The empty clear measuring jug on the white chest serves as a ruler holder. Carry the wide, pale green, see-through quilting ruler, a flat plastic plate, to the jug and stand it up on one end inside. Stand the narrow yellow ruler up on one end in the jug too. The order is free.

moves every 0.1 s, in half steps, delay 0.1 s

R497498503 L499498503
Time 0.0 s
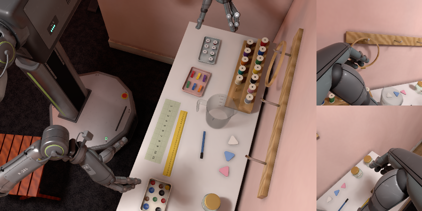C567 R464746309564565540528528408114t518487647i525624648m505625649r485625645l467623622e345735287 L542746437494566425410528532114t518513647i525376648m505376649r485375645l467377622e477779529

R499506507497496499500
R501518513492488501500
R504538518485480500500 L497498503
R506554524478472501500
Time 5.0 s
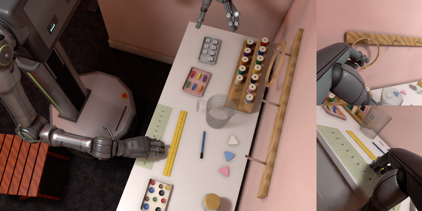C567 R470841347526597504595474517114t518487647i525626648m504626648r485625645l467623622e351806361 L541746438494566425410528532114t518513647i525376648m505376649r485375645l467377622e477779529

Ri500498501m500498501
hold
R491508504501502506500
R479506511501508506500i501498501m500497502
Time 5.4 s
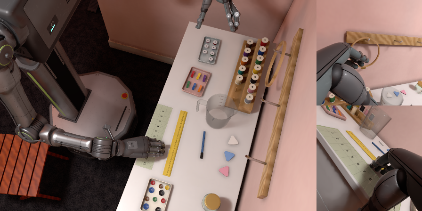C567 R470841347527596504595473517114t518487647i525625648m505626648r485625645l467623622e351806361 L542746438493566425410528532114t518513647i525376648m505376649r485375645l467377622e477779529

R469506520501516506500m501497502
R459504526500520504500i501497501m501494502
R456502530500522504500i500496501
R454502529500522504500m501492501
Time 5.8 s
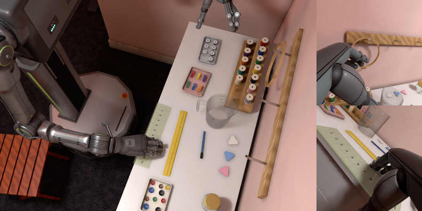C567 R467841349526596502596473509114t518487647i525625648m504629649r485625645l467623622e348807366 L542746438493566425410528532114t518513647i525376648m505376649r485375645l467377622e477779529

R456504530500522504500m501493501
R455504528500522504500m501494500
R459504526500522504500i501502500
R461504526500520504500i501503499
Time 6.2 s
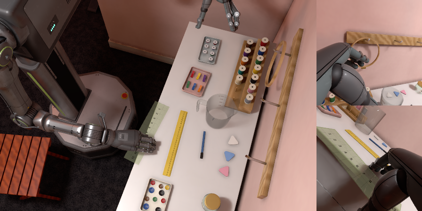C567 R460841354527596499596473497114t518487647i525620649m505625649r485625645l467623622e341808379 L542746438493566425410528532114t518513647i525376648m505376649r485375645l467377622e477779529

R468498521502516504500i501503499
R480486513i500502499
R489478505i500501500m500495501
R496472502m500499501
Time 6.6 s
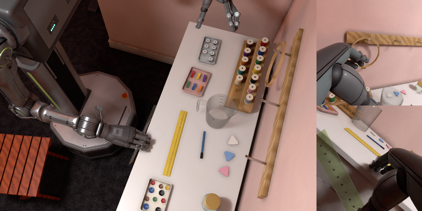C567 R454841357525597497596474487114t518487647i526624648m505622649r485625645l467623622e337808389 L542746438493566425410528532114t518513647i525376648m505376649r485375645l467377622e477779529

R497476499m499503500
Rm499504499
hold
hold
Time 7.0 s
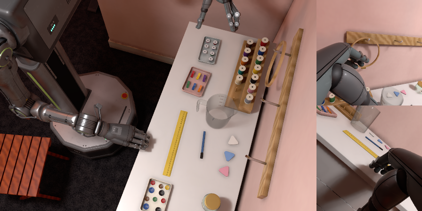C567 R454837358525597497596475487114t518487647i525624648m505623650r485625645l467623622e338808389 L542746438493566425410528532114t518513647i525376648m505376649r485375645l467377622e477779529

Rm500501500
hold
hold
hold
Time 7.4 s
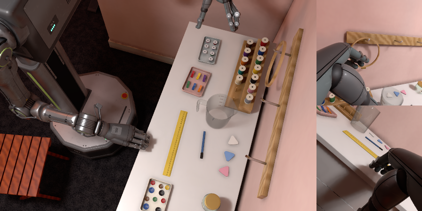C567 R454837358525597497596475487114t518487647i525624648m504625649r485625645l467623622e338808389 L542746438493566425410528532114t518513647i525376648m505376649r485375645l467377622e477779529

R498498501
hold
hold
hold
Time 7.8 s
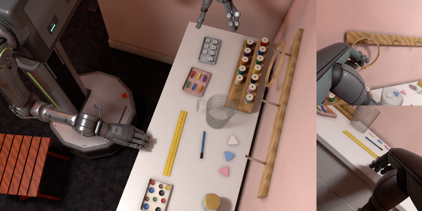C567 R454837358525597497596475487114t518487647i525624648m504625649r485625645l467623622e338808389 L542746438493566425410528532114t518513647i525376648m505376649r485375645l467377622e477779529

R482498499499498507500
R465498500500496515500
R441498500501494523500
R424498500502490530500
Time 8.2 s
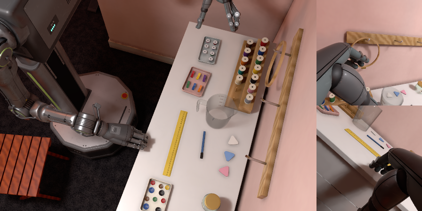C567 R451837358520598497597480488114t518487647i525624648m504625649r485625645l467623622e338808388 L542746438493566425410528532114t518513647i525376648m505376649r485375645l467377622e477779529

R413498501503488536500
R409498500503488538500
R411500501503488538500
R416500502503490536500
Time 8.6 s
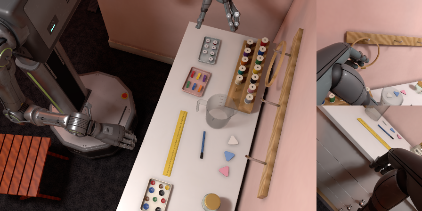C567 R436836358501600499600499494114t518487647i525624648m504625649r485625645l467623622e333807382 L542746438493566425410528532114t518513647i525376648m505376649r485375645l467377622e477779529

R431500502502490530500
R446500502501494523500
R467498499
R485498500501498506500
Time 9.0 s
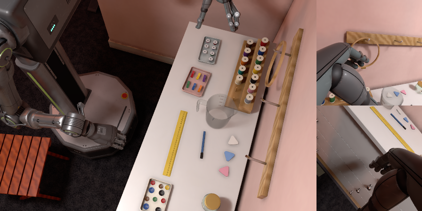C567 R424837358484599500599516499114t518487647i525624648m504625649r485625645l467623622e331806378 L542746438493566425410528532114t518513647i525376648m505376649r485375645l467377622e477779529

hold
hold
hold
Li499500500m500508500r500502500
Li497500500m500531494r500523500l501509504
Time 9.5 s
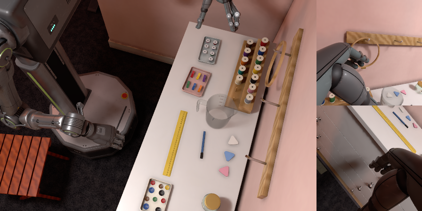C567 R423836358483598500598517500114t518487647i525624648m504625649r485625645l467623622e330806377 L542746438493566425410528532114t518513647i525376648m505376649r485375645l467377622e477779529

Li494500500m501560471r501561484l504542506
Li494500499m502561446r503573448l508572483
Lm502537453r503549438l507564449
Lr502516453l504533448
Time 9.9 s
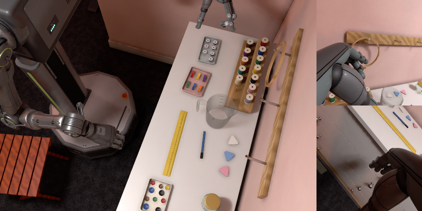C567 R423836358483598500598517500114t518487647i525624648m504625649r485625645l467623622e330806377 L542746438493566425410528532088t518513647i520378648m506436620r486437626l471422627e477779529

Ll501505469
Lm501501493l500497491
Lt500498501i499500500r500500498l500499494
Lt500495501i500504500
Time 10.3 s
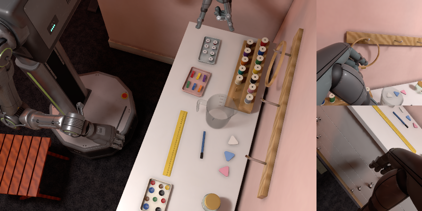C567 R423836358483598500598517500114t518487647i525624648m504625649r485625645l467623622e330806377 L542746438493566425410528532081t518513647i518381649m507448593r488452580l474454575e477779529

Lt500492501i500507500m500500499
Lt500490501i500509500
Lt500490500i500509499
Li500503499
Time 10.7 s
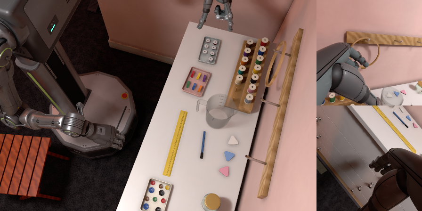C567 R423836358483598500598517500114t518487647i525624648m504625649r485625645l467623622e330806377 L542746438493566425410528532069t518506648i518389650m508448588r488452578l474454571e477779529

Li500503500
Lt500499498i500502500
Lt500498499
Lt500499500i500501500
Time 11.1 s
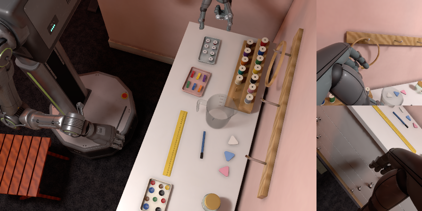C567 R423836358483598500598517500114t518487647i525624648m504625649r485625645l467623622e330806377 L542746438493566425410528532059t518498648i518394649m508448588r488452578l474454571e477779529

Lt500493500i500505500m500500499r500500499l501499499
Lt500497500i500499500m499500500r500499500l501500500
Li500499500m499500500
Lm500500501r500500501l500500501
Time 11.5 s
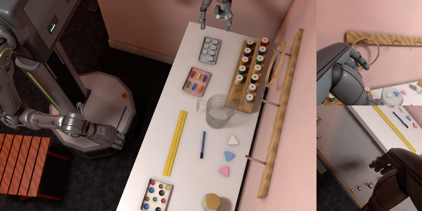C567 R423836358483598500598517500114t518487647i525624648m504625649r485625645l467623622e330806377 L542746438493566425410528532052t518493648i518397649m507448588r488452578l475454570e477779529

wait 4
L496496500
hold
hold
L496498502
hold
hold
Lt500495500i500504500
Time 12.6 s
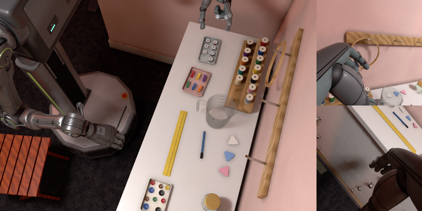C567 R423836358483598500598517500114t518487647i525624648m504625649r485625645l467623622e330806377 L541746438493566425410528532054t518494648i518396649m507448589r488452579l475454571e477779529

Lt500493496i500505498
Li500505497
Lt500496499i500502500m500500499
Lt500492501i501508502m500500497r500500498l500500498
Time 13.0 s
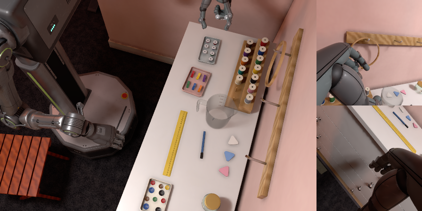C567 R423836358483598500598517500114t518487647i525624648m504625649r485625645l467623622e330806377 L541746438493566425410528532044t519486644i518401647m507448589r488452579l475454571e477779529

Lt499500499i500501497m500500499r500500499l501500500
Lt500498501i500504499l501500500
Lt500494502i500508498m500500498r500499497l500499498
Lt500503500i500498498m500500501r500500501l500500501
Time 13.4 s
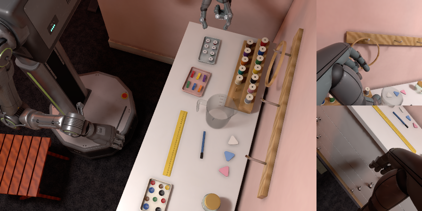C567 R423836358483598500598517500114t518487647i525624648m504625649r485625645l467623622e330806377 L541746438493566425410528532039t518484645i518405647m507448587r488452578l475454571e477779529

Lt499504497l500500501
Lt500506497
Lt498502498
hold
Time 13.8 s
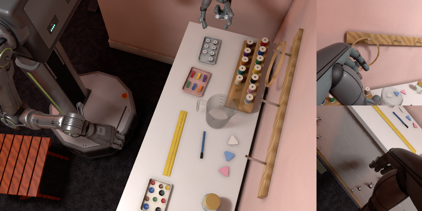C567 R423836358483598500598517500114t518487647i525624648m504625649r485625645l467623622e330806377 L541746438493566425410528532042t518486644i518403644m507448588r488452579l475453571e477779529

Lt501500500
Lt499500500
Lt500501500
Lt500499497i499502497
Lt502495491i500505492
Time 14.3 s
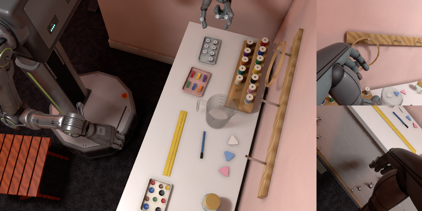C567 R423836358483598500598517500114t518487647i525624648m504625649r485625645l467623622e330806377 L541746438493566425410528532043t517486643i518403644m507448588r488452579l475453571e477779529

Lt501495491i500505492
Lt501495492i501504492
Lt501495492i501504492
Lt500497498i500501500
Lt500492498i501507499m500500498r500500498l500500498
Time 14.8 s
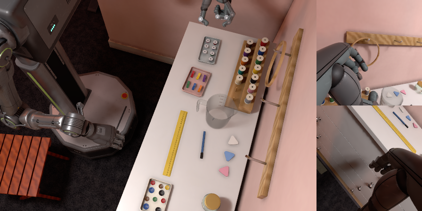C567 R423836358483598500598517500114t518487647i525624648m504625649r485625645l467623622e330806377 L541746438493566425410528532032t519479632i519410632m507448588r488452579l475453571e477779529

Lt500499498i500501498m500500501r499500500l501500500
Lt500498500i500503497m500500499r500500499l500500499
Lt501494499i501506497m500500497r500499497l500500498
Lt501502499i500499499m500500501r500500501l500500501
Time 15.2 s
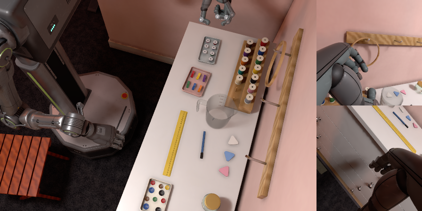C567 R423836358483598500598517500114t518487647i525624648m504625649r485625645l467623622e330806377 L541746438493566425410528532026t519475629i519414630m507448588r488452578l475453570e477779529

Lt501503498m500500502
hold
hold
hold
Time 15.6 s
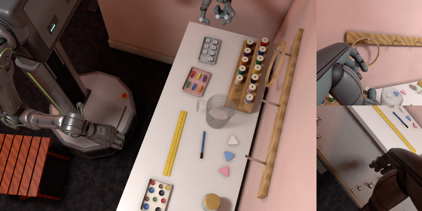C567 R423836358483598500598517500114t518487647i525624648m504625649r485625645l467623622e330806377 L541746438493566425410528532027t520476628i519413629m507448589r488452579l474453571e477779529

Lt500502501i500498501
Lt499503503i499497503
Li499497503
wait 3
Lt489500504m500503503r500501505l501500504
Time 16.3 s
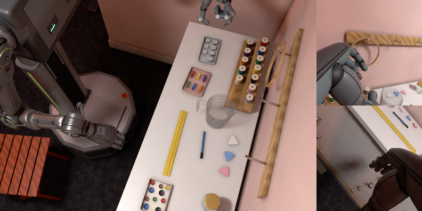C567 R423836358483598500598517500114t518487647i525624648m504625649r485625645l467623622e330806377 L541746438493566425410528532032t519479631i519409632m507448589r488452579l474453571e477779529

Lm499498508r500499507l501499506
Lt491501504r498499507l499500506
Lt496502503m499497508r498498508l499499506
Lt498502503m500496508r498498508l499499506
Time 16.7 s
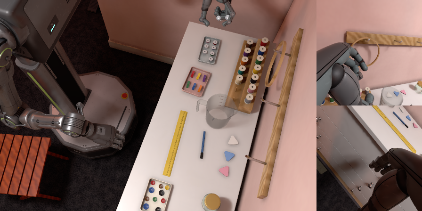C567 R423836358483598500598517500114t518487647i525624648m504625649r485625645l467623622e330806377 L541746438493566425410528532034t508480635i519409632m506447596r487452586l474453578e477779529

Lt499502503m500496508r500497508l499498506
Lt500503503m500496508r500497508l499498506
Lt500503503m499495508r500496508l499497506
Lt500503503m499495508r500496507l499497506
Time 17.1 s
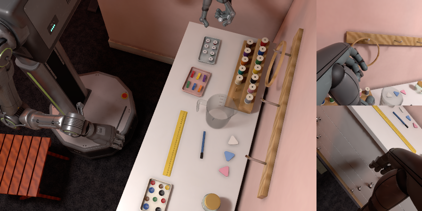C567 R423836358483598500598517500114t518487647i525624648m504625649r485625645l467623622e330806377 L541746438493566425410528532039t506483639i519409632m506443606r486449597l473451585e477779529

Lt500503503m500494508r500495507l499496506
Lt500503503m501494507r500495507l500496506
Lt500504502m501493507r500494507l500495506
Lt499504502m500493507r500494507l500495506
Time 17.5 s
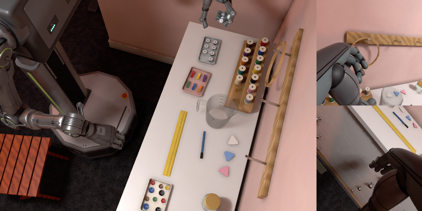C567 R423836358483598500598517500114t518487647i525624648m504625649r485625645l467623622e330806377 L541746438493566425410528532047t506487643i521404633m506442613r486443606l472446593e477779529

Lt499504502m500493507r500493507l500495506
Lt499504502m500492507r500493507l500494505
Lt499504501m500492507r500492506l500494505
Lt498504501m500491507r500492506l499493505
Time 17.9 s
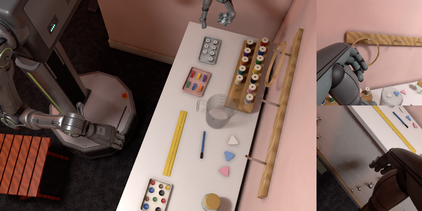C567 R423836358483598500598517500114t518487647i525624648m504625649r485625645l467623622e330806377 L541746438493566425410528532054t505493646i519408633m506434621r486434615l472440601e477779529

Lt498504501m500491506r499491506l499493505
Lt498504501m500491506r499491505l499493504
Lt497502500m500490506r499491505l499492504
Lm501490505r500490504l499492504
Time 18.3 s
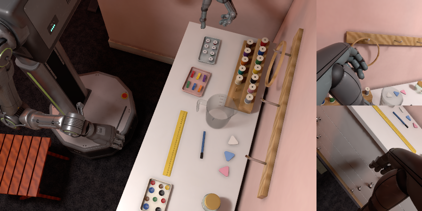C567 R423836358483598500598517500114t518487647i525624648m504625649r485625645l467623622e330806377 L541746438493566425410528532063t503497647i520408633m505425629r485423623l471431607e477779529

Lm501489505r500490504l499492503
Lm501489505r500490503l499492503
Lm501489504r499489503l499491503
Lm501488504r499489502l499491502
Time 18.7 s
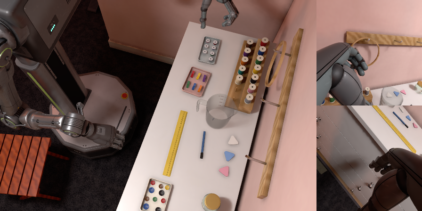C567 R423836358483598500598517500114t518487647i525624648m504625649r485625645l467623622e330806377 L541746438493566425410528532069t501498646i520408633m505413635r485410628l469420611e477779529

Lm501488503r499489502l498491502
Lm501488502r499489501l498491501
Lm501488502r499488501l498491501
Lm501487501r499488500l498490500
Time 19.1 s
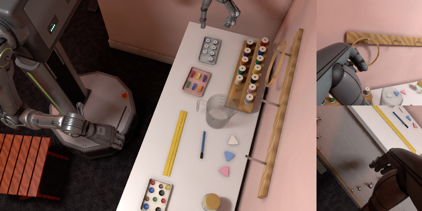C567 R423836358483598500598517500114t518487647i525624648m504625649r485625645l467623622e330806377 L541746438493566425410528532077t500498646i519409632m505397639r484396630l467409614e477779529

Lm501487501r499488500l501504503
Lm501487500r499488499l503503503
Lm500487499r499488498
Lm500487499r500491499l500492500
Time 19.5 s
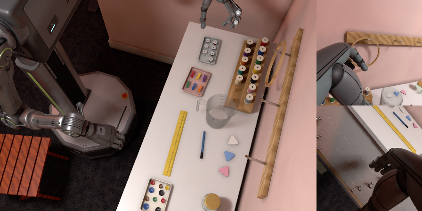C567 R423836358483598500598517500114t518487647i525624648m504625649r485625645l467623622e330806377 L541746438493566425410528532085t500498646i519410632m506380640r483380630l468408617e477779529

Lm500487498r500493500l497490500
Lm500487497r500495501l497490500
Lm500488497r500496501l497490499
Lm500491498r500496501l497490498
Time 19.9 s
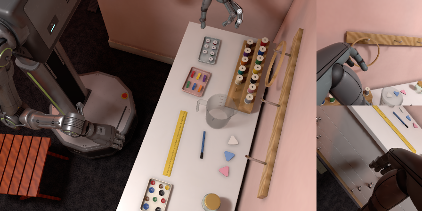C567 R423836358483598500598517500114t518487647i525624648m504625649r485625645l467623622e330806377 L541746438493566425410528532093t500498646i519410632m506364637r482371630l466397617e477779529

Lm500494499r500496500l497490498
Lm500495500r500495500l497490497
Lm500496500r499495500l498492498
Lm500496500r499496500l499494498
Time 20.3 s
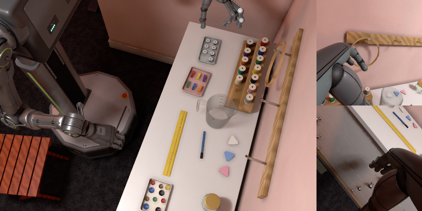C567 R423836358483598500598517500114t518487647i525624648m504625649r485625645l467623622e330806377 L541746438493566425410528532098t500498646i519410632m505355636r482365630l462384614e477779529

Lm500496500r499496500l499495499
Lm500496500r500496500l499496500
Lm499505505r503504505l499497500
Lm499512505r502504505l499497500
Lm499514505r500510505l499496499
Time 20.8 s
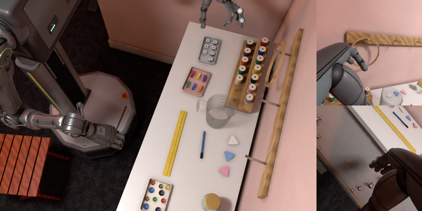C567 R423836358483598500598517500114t518487647i525624648m504625649r485625645l467623622e330806377 L541746438493566425410528532099t500498646i519410632m505353639r483362633l460376613e477779529

Lm498514504r496510504
Lm497512504r494514504l500496499
Lm499514503r496514503l500497499
Lm502514502r499514502l499497499
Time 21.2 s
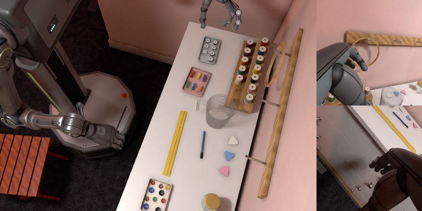C567 R423836358483598500598517500114t518487647i525624648m504625649r485625645l467623622e330806377 L541746438493566425410528532090t500498646i519410632m502371644r478376639l460371612e477779529

Lm503514501r501513501l499497499
Lm502514500r502513501l499497499
Lm501514500r502513500l499497499
Lm501513499r502513499l499497499
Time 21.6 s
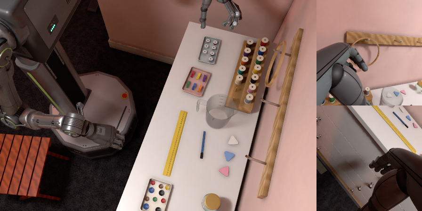C567 R423836358483598500598517500114t518487647i525624648m504625649r485625645l467623622e330806377 L541746438493566425410528532081t500498646i519411632m504387645r479393640l458368610e477779529

Lm501513499r502513499l499497499
Lm501513498r502513498l500497499
Lm501513498r502512498l500497498
Lm501513497r502512497l499497498
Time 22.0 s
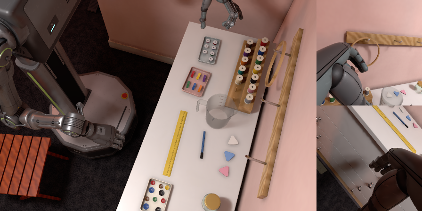C567 R423836358483598500598517500114t518487647i525624648m504625649r485625645l467623622e330806377 L541746438493566425410528532073t500498646i519411632m504402643r482410638l458363609e477779529

Lm501512497r501512496l499497498
Lm501512496r501512496
Lm501512496r501511495l499497498
Lm501512495r502511495
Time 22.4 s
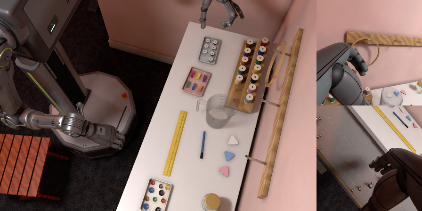C567 R423836358483598500598517500114t518487647i525624648m504625649r485625645l467623622e330806377 L541746438493566425410528532067t500498646i520412632m504414640r484426634l456360607e477779529

Lm501511495r502510494l499497498
Lt517496501i498489514m503529459r504523460l508545518
Lt516499501i498479516m503526453r503519453l517588497
Lt514504501i499479512r502510460l517587462
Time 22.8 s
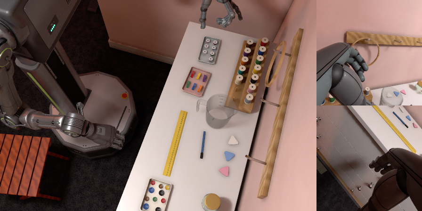C567 R423836358483598500598517500114t518487647i525624648m504625649r485625645l467623622e330806377 L541746438493566425410528532055t509496647i518403642m506442614r487450607l460383620e477779529

Lt505509500i501487504m500501488r500499485l513548450
Lt502510500i500490501m500500497r500499495l504511472
Lt501509500i500492500r500500498l500501494
Lt500508500i500493499l500500498
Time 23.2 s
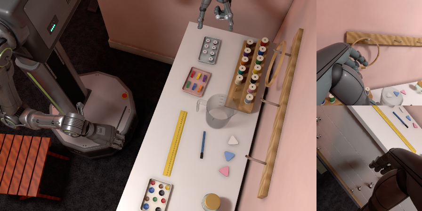C567 R423836358483598500598517500114t518487647i525624648m504625649r485625645l467623622e330806377 L541746438493566425410528532072t518505648i518382649m507448590r488452580l475454575e477779529

Lt500506499i500495499m500500499r500500499l500500498
Ll500500498
Ll500500498
Ri499500500m500498500
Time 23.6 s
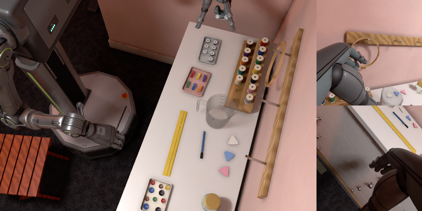C567 R423836358483598500598517500114t518487647i525624648m504625649r485625645l467623622e330806377 L541746438493566425410528532083t518512647i518376648m507448588r488452579l474454572e477779529

Ri497500500m500477498r500488501l500497502
Ri495500500m501448482r500451492l502474508
Ri494500500m502436455r502430465l507437495
Rm502453449r503440437l509428462
